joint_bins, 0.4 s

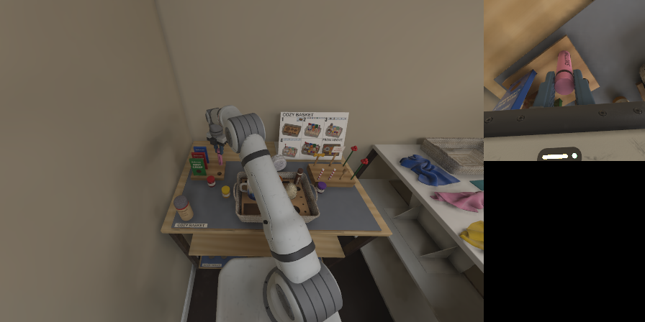R joints -22 54 61 -1 64 55, 709 255 138, 0 -1 -100, -54 -84 1, 25. Torso joints 553. Base. Camera 6 147 748, 71 -2 -70, -3 -100 0

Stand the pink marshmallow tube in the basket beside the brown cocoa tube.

128 125 126 128 133 128 0 128 128 128 128
